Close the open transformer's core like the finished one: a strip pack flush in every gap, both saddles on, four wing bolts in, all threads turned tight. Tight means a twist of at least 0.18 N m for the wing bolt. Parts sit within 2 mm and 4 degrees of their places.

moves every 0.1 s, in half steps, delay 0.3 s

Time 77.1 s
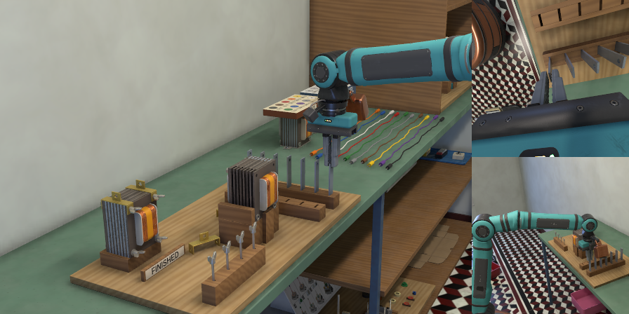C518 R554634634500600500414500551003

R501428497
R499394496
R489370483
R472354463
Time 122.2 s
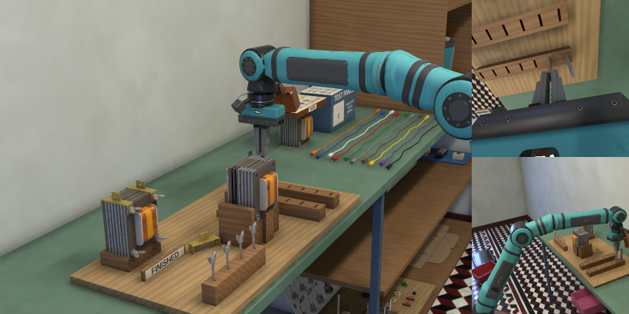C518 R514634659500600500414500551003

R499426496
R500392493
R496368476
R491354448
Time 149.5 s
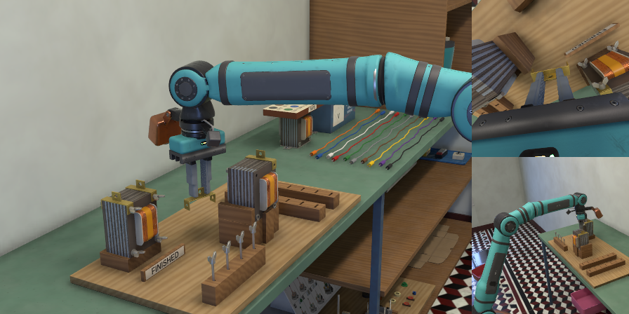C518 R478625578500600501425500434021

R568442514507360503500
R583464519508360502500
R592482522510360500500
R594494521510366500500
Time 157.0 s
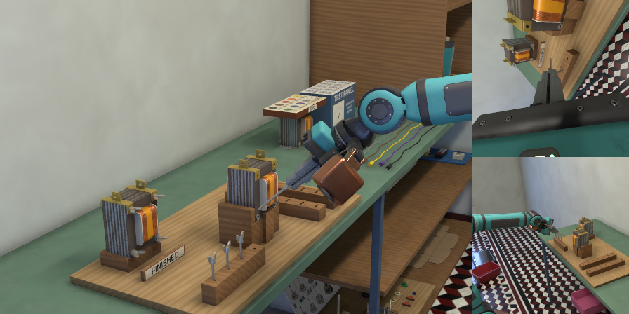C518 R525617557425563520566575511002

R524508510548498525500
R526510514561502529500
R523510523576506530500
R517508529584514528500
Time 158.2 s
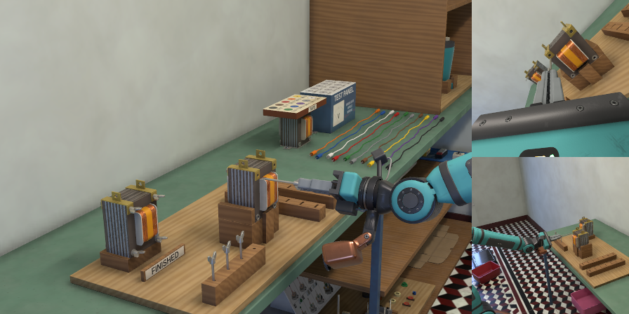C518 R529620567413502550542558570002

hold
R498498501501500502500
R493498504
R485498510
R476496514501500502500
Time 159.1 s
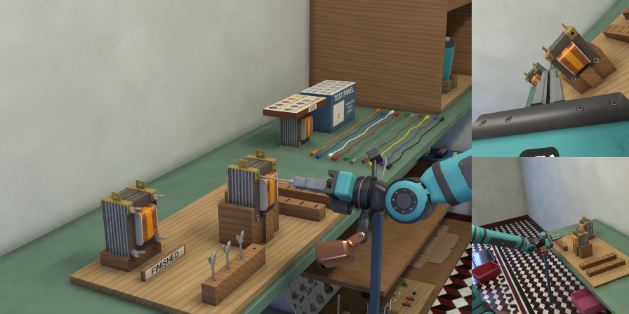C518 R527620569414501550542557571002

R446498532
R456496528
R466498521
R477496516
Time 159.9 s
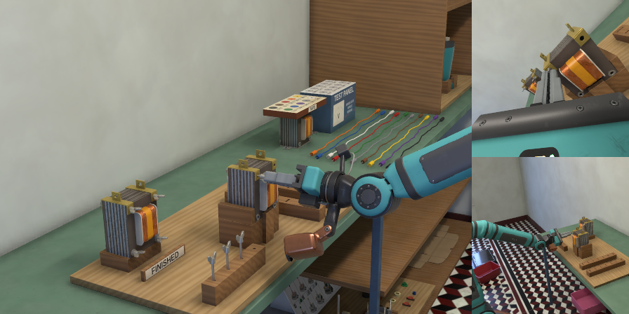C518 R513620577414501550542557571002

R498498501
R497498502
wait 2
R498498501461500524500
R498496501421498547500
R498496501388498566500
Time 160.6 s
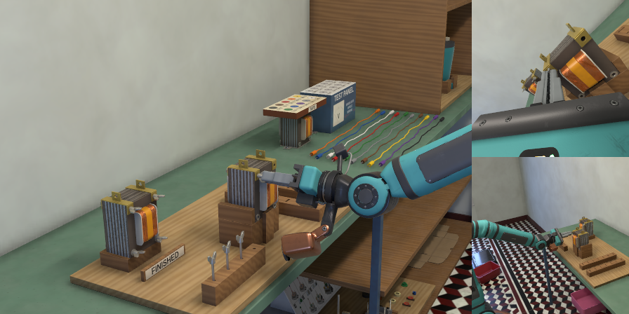C518 R512619577413501550541557571002

R498496501375498575500
R498496501370500579500
R498496501368500580500
R498496501368500580500
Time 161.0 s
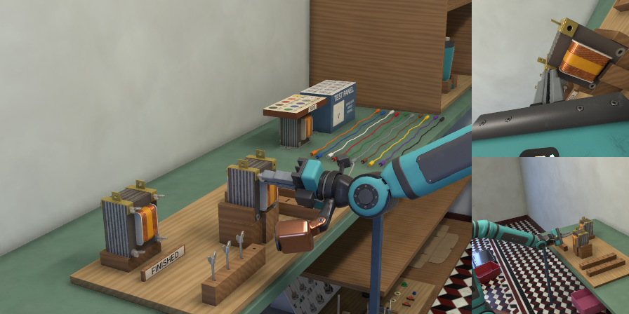C518 R512619577413500550525587542002

R498496501368500580500
R498496501368500580500
R499496503368500580500
R499496503369500582500
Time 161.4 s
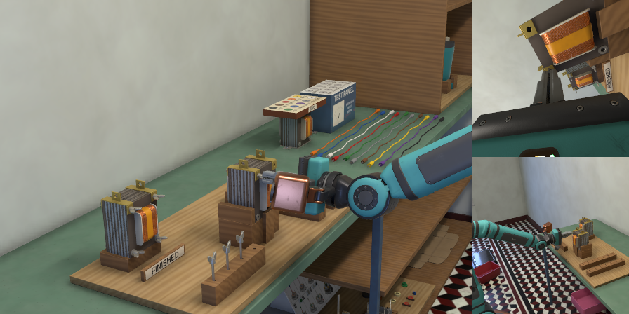C518 R512619578414499550480592466002

R499496503368500580500
R499496503368500580500
R499496503366500581500
R499496503366502581500
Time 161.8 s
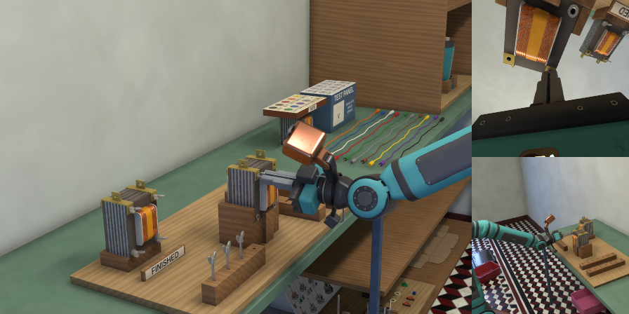C518 R512619578414499551454544423002

R499496503366502581500
R499496503367502578500
R499496503367500578500
R499496503367500578500
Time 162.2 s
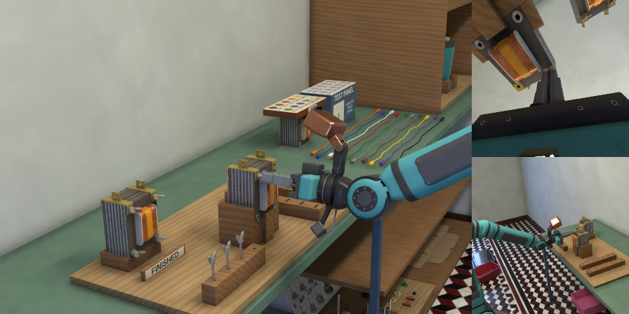C518 R512619578414499551453464420002

R499496503367500578500
R501496502367500578500
R501498502367500578500
R501498502369500577500
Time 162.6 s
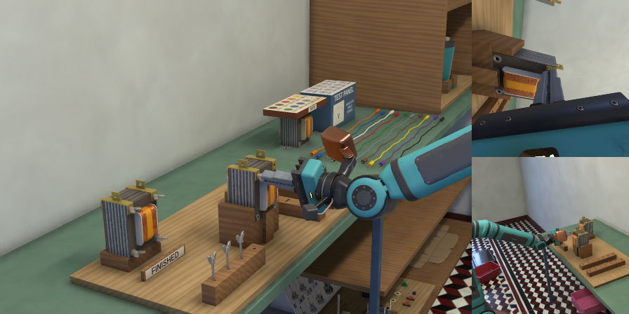C518 R512619578415499552481407468002

R501498502370500576500
R501498502372500575500
R501498502372500575500
R501498502372500575500
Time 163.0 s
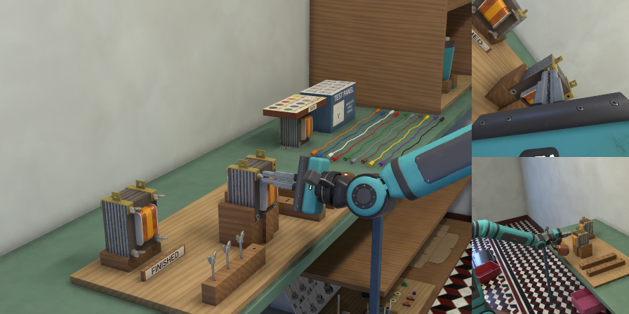C518 R512619578415501552521409536002

R501498502375498575500
R501498502401498560500
R503496501438500540532
hold
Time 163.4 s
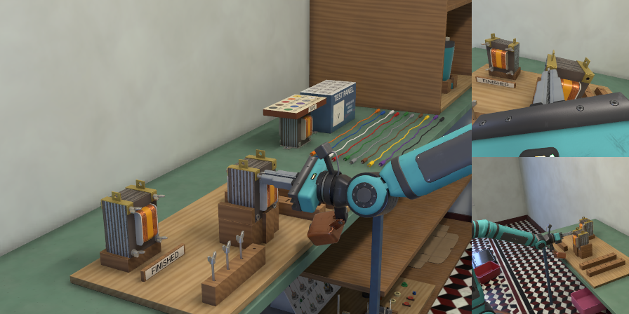C518 R512619578414501551548465581002

hold
R503496498498500504500
hold
R503498498529500485500
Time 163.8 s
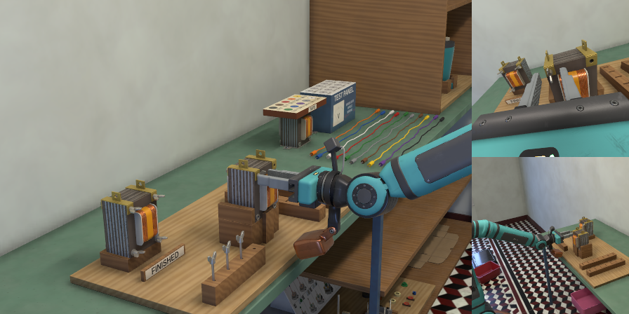C518 R512619578414501551551506586034

R503498498568500461500
R506496498604500439500
R504496499622500427500
R504496499630502421500
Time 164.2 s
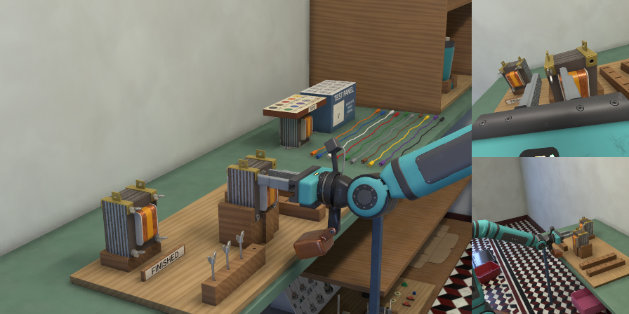C518 R512619578414500551551494586034

R502498499633502422500
R502498499635502421500
R502498499635500421500
R502498499635500421500
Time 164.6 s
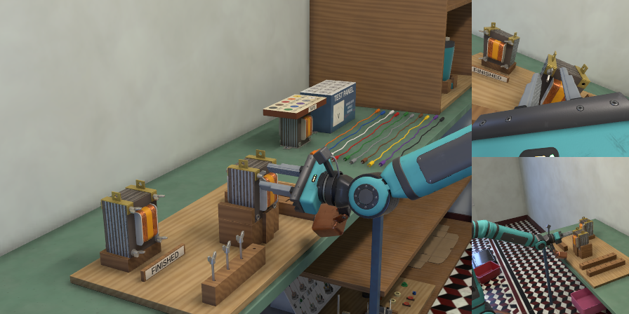C518 R512619578414500551537433564034

R502498499635500421500
R502498499635500421500
R502498499635500421500
R502496499635500421500
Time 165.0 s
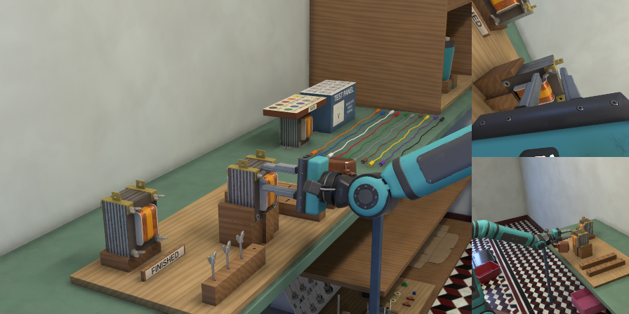C518 R512619577414500551500400500034

R503496501635500421500
R503496501635500421500
R502498499635500421500
R502498499635500421500
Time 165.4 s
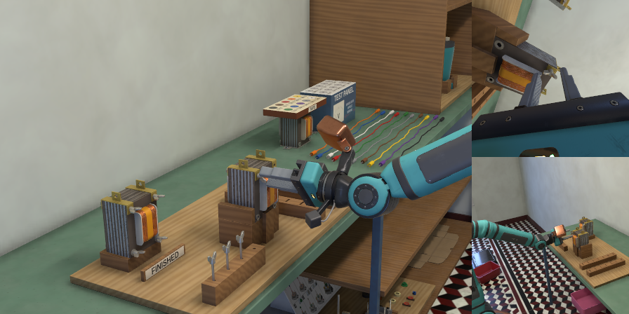C518 R512619577414500551462433436034

R502498499633500422500
R502498499633500422500
R502496499633500422500
R502496499635500421500
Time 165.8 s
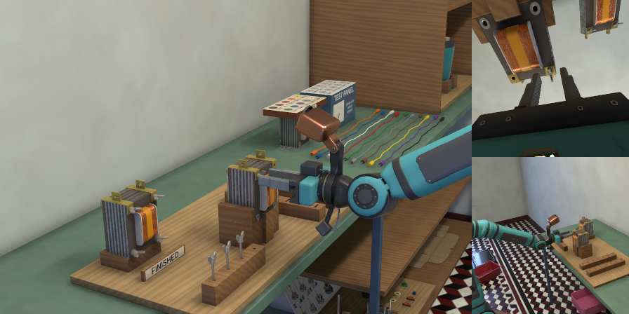C518 R512619577414500551449511415034

R502496499634500419500
R503498501634500419500
R503498501634500419500
R503498501634500419500
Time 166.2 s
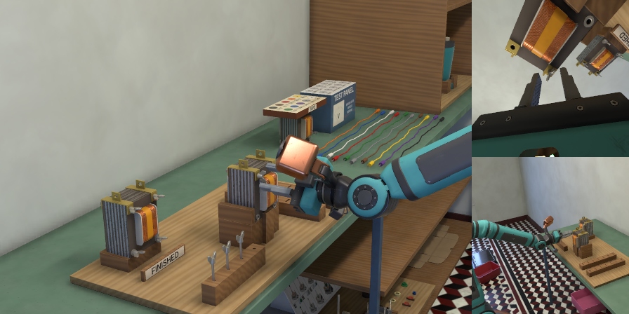C518 R512619577414499552474586457034

R502496499634500419500
R502496499634500419500
R502496499632500420500
R502498499605500438500
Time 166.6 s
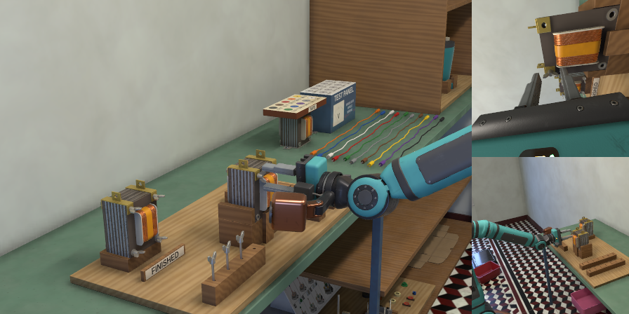C518 R512619578414500551510598518034

R502498499567500459500
hold
hold
hold
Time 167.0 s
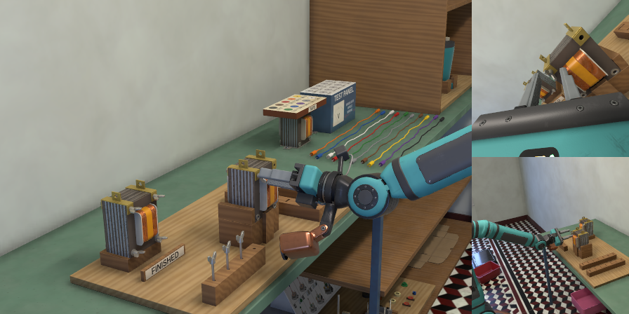C518 R512619577414499551542556571034

hold
R503498501500500500495
hold
R504498499
hold
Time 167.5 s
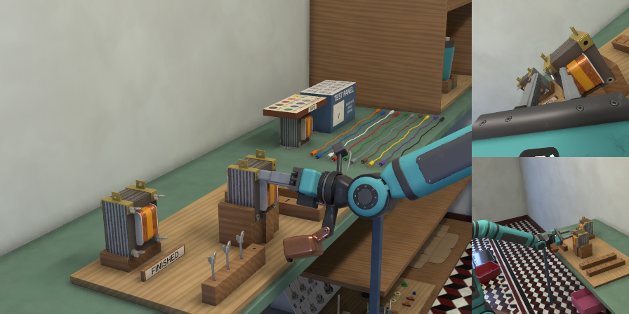C518 R512619577414500551545548575034

R503496498498500501471
hold
hold
hold
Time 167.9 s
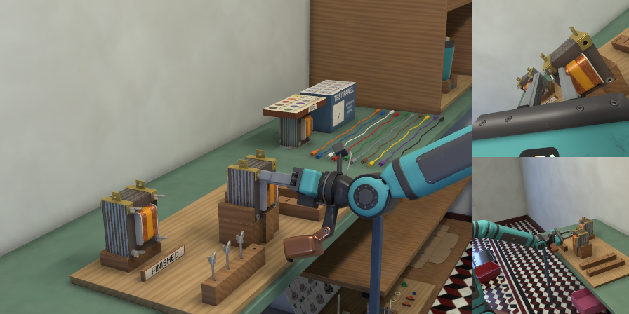C518 R512619578414500551545548576029

hold
R502498499472500516500
R500498500433500541500
R500498500397500562500
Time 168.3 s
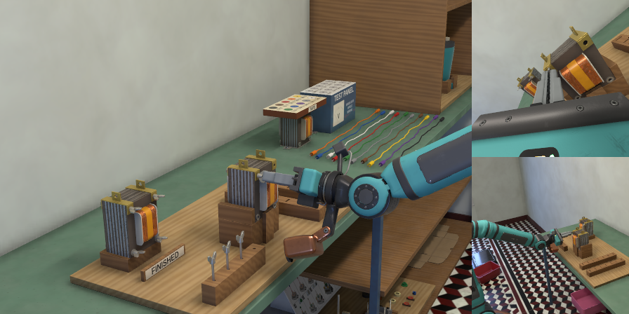C518 R512619577414500551545549575002

R500498500378500573500
R500498500371500578500
R500498500368500580500
R500498500366500581500
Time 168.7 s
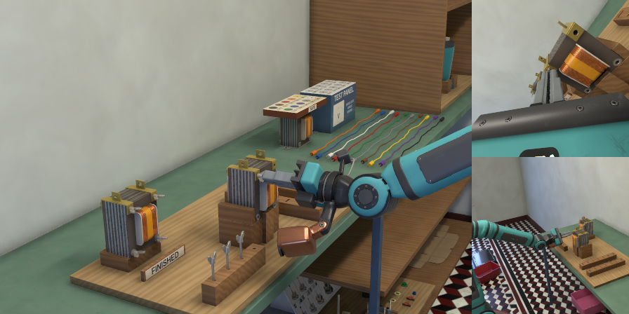C518 R512619577414500551532579553002

R500498500366500581500
R500496500366500581500
R500496500366500581500
R500496500366500581500
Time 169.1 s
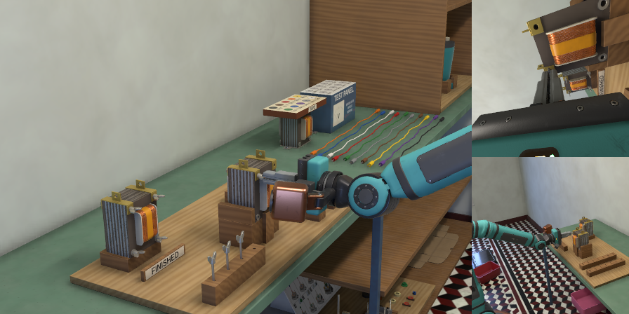C518 R512619577414500551492599486002

R500496500366500581500
R500496500366500581500
R501496502366502581500
R501496502366502581500
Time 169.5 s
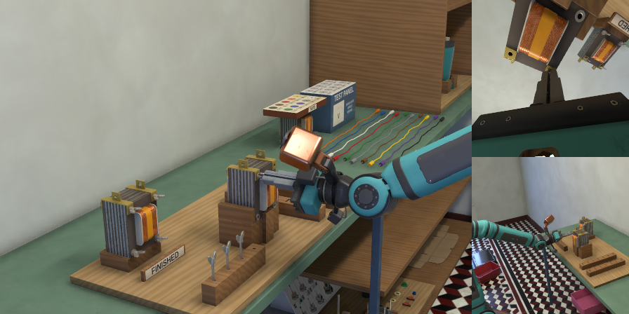C518 R512620577414500551458554427002

R501496502366502581500
R501496502365500579500
R501496502365500579500
R501496502365500579500
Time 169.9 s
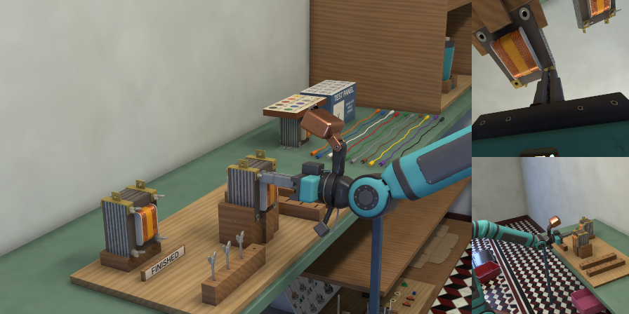C518 R512620577414500551451474417002

R501496502365500579500
R501496502365500579500
R501496502365500579500
R501496502365500579500
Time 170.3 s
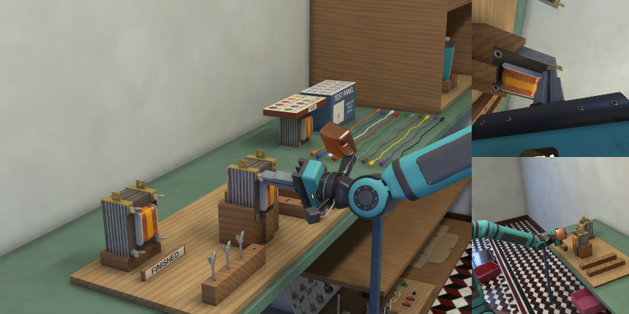C518 R512620577414500551477411460002

R501496502365500579500
R501498502365500579500
R501498502365500579500
R501498502365498579500
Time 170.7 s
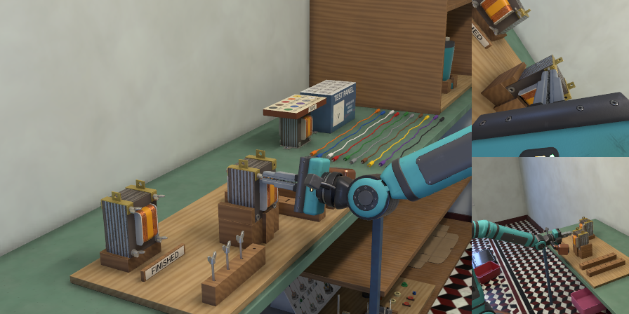C518 R512619577414499551519406530002

R501498502367498578500
R501498502395498562500
R503498501433500541532
R503498501469500519500
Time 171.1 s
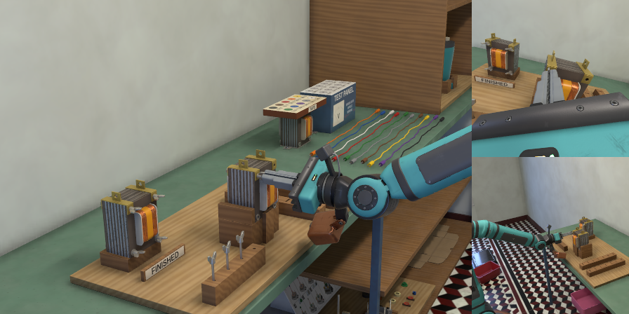C518 R512619577414499551548464580002

hold
hold
hold
R502498499529500483500
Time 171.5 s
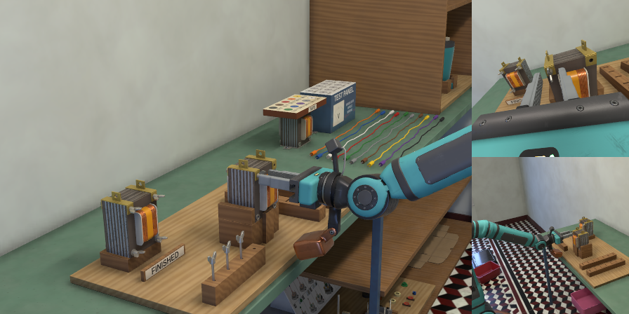C518 R512619578414500551551507586034

R502498499567500459500
R503498498603500438500
R504496499622500427500
R504496499631500423500
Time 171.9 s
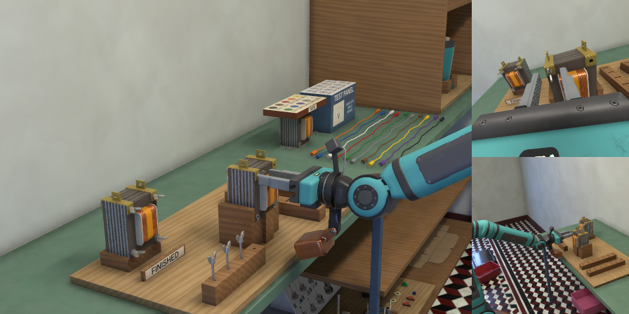C518 R512619577414500551551500586034

R503498501633500422500
R502498499635500421500
R502498499635502421500
R502498499635502421500
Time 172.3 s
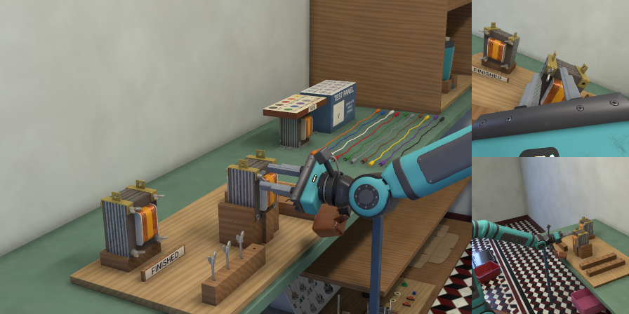C518 R512619577414500551538433564034

R502498499635502421500
R502498499635500421500
R502496499635500421500
R502496499635500421500
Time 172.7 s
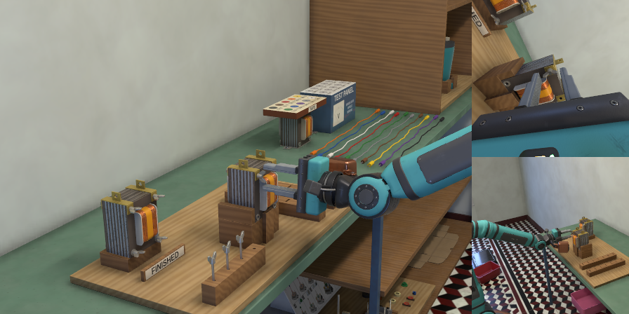C518 R512619577414500551500400500034

R502496499635500421500
R502498499635500421500
R502498499635500421500
R503498501635500421500
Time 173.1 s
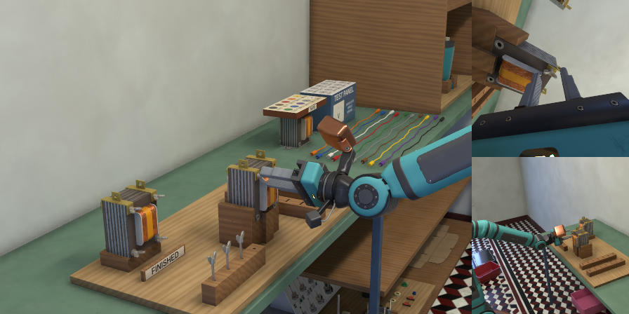C518 R512619577414500551462433436034

R503498501635500421500
R503498501635500421500
R502496499633500422500
R502496499632500420500
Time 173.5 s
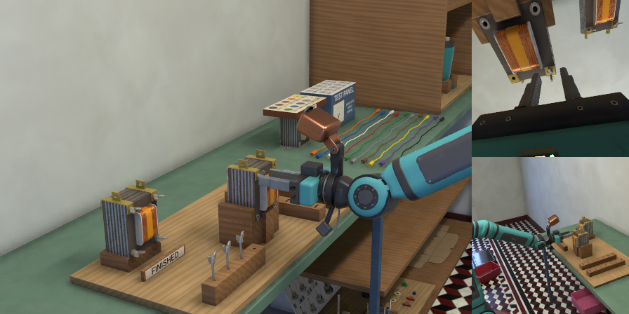C518 R512619577414500551449511415034

R502496499634500419500
R502498499634500419500
R500498500634500419500
R500498500634500419500
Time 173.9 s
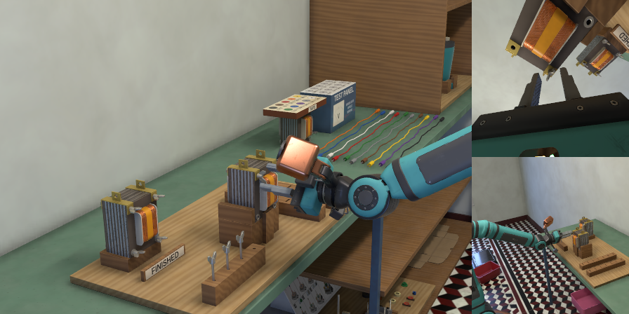C518 R512619577414500551469581450034

R500496500634500419500
R502496499635500421500
R502496499633500422500
R503498501605500438500
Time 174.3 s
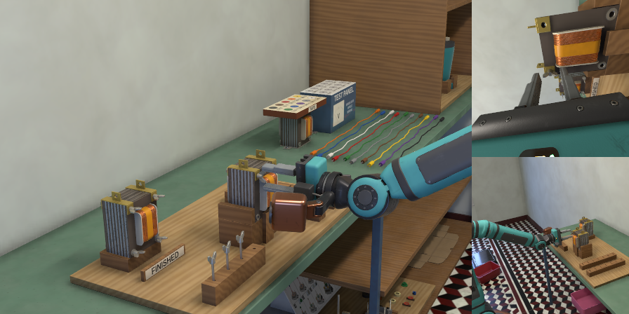C518 R512620578414500551510598518034

R503498501565500461500
hold
hold
hold
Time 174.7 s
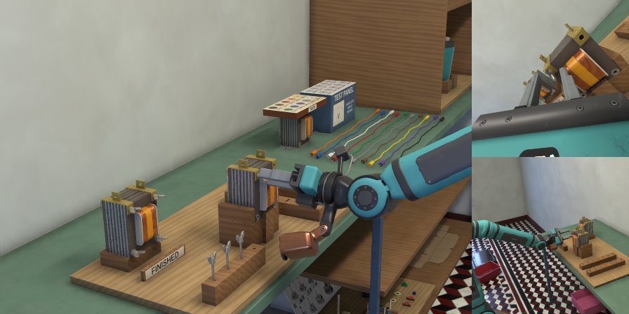C518 R512619578414499551542556571034

hold
R502496499500500500495
hold
R502498499500500500471
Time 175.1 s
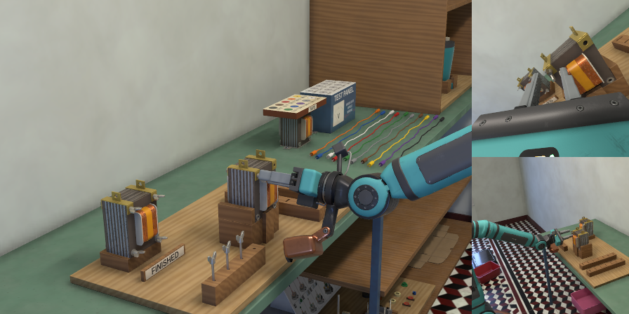C518 R512619578414500551544548576034

R502498499
hold
hold
hold
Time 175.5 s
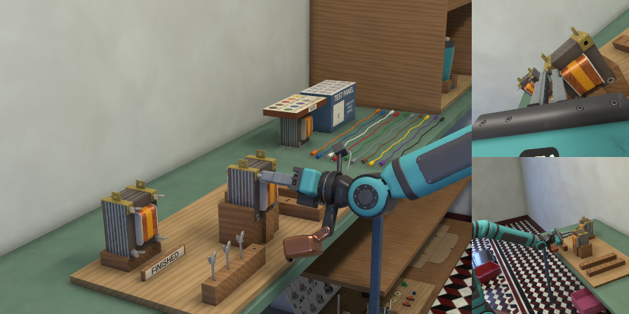C518 R512619577414500551544548576002

R502498499472500516500
R502498499433500541500
R502498499396500561500
R502498499378500573500
R502498499370500579500
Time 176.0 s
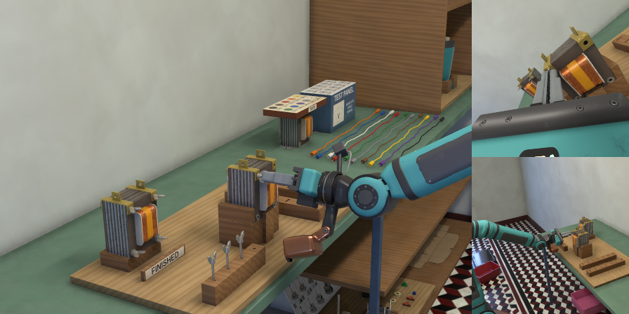C518 R512619577414500551544551574002

R502498499368500580500
R502498499366500581500
R502498499366500581500
R502496499366500581500
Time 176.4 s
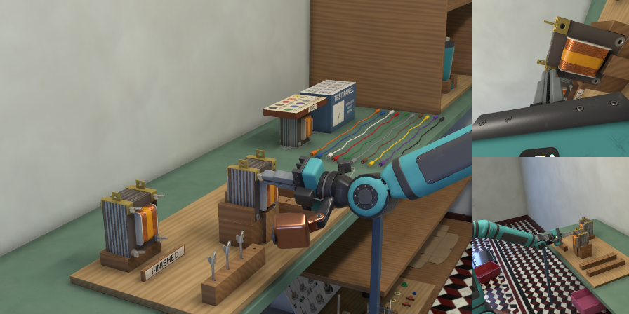C518 R512619578414500551518594530002

R502496499366500581500
R502496499366500581500
R502496499366500581500
R502496499366500581500
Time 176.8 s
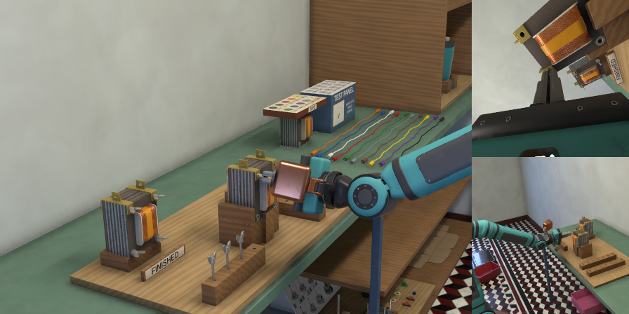C518 R512619578414500551477589461002

R502496499366500581500
R502496499366500581500
R502496499366500581500
R502496499365500579500
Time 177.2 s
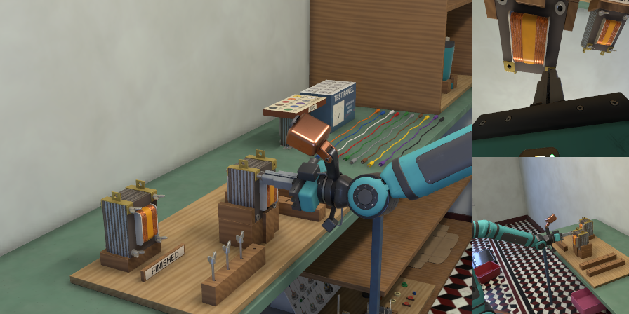C518 R512620577414500551451526417002

R503496501365500579500
R503496501365500579500
R503496501365500579500
R503496501365500579500
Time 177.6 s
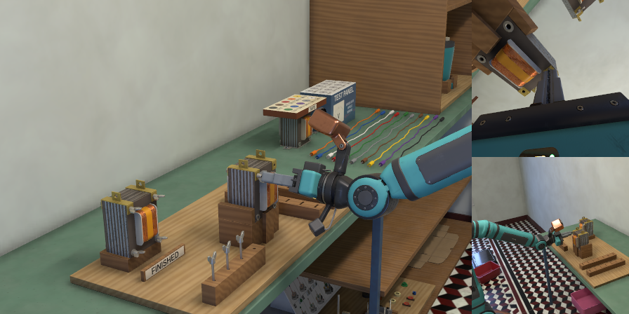C518 R512620577414500551458446427002

R503496501365500579500
R503496501365500579500
R503496501365500579500
R503498501365500579500
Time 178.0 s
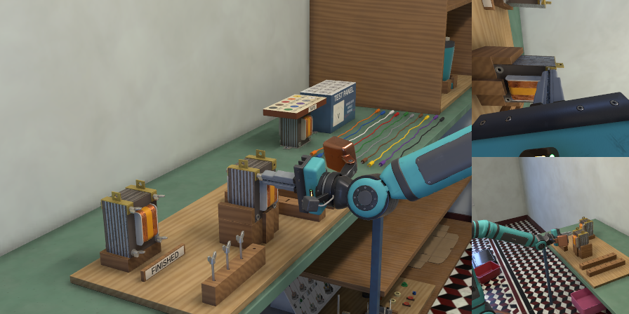C518 R512619577414499551492401486002

R503498501365498579500
R503498501365498579500
R503498501367498578500
R503498501395498562500
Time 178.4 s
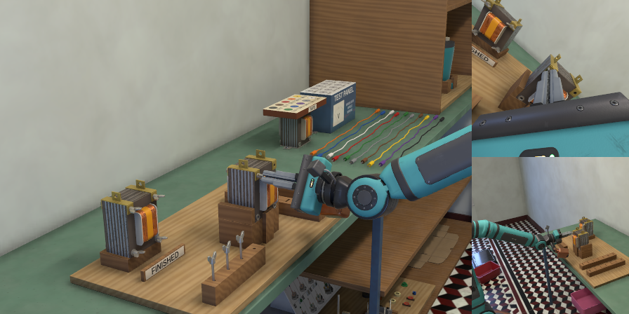C518 R512619577414499551532422553002

R502498499433500541532
R502498499469500519500
hold
hold
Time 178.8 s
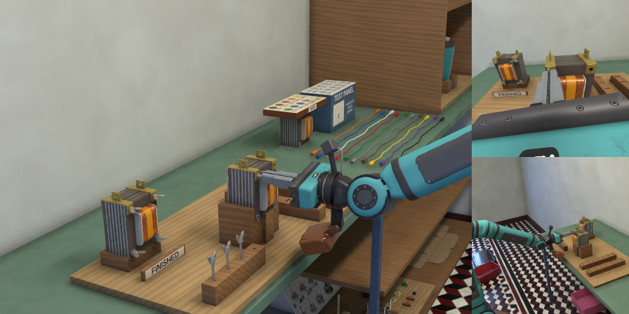C518 R512619577414500551551491586002

hold
R504498499528500484500
R504498499565500461500
R506498498599500440500
